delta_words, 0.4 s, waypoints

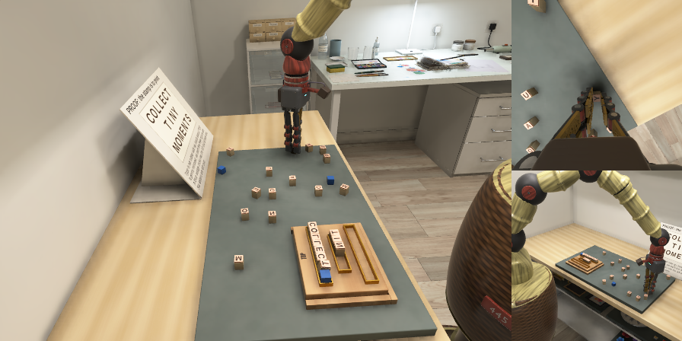R 96 423 824, 0 100 -1, 48 0 88, 15. Camera 472, -2 53 85, 100 5 0

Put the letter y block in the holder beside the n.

R right 1 up 29 near 7 cw 1 close 15
